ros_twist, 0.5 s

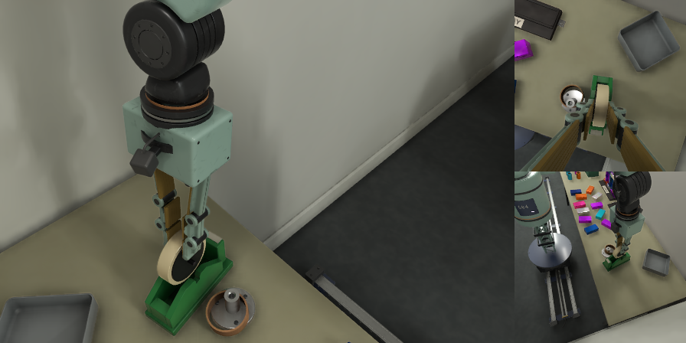R 631 474 163, -2 14 -99, 98 21 1, 26. Camera 241 676 742, 51 -48 -71, -69 -73 0

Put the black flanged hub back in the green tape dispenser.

twist: {linear: {x: 0.000, y: 0.000, z: -0.083}, angular: {x: 0.00, y: 0.00, z: 0.00}}
gripper: {position: 0.022}
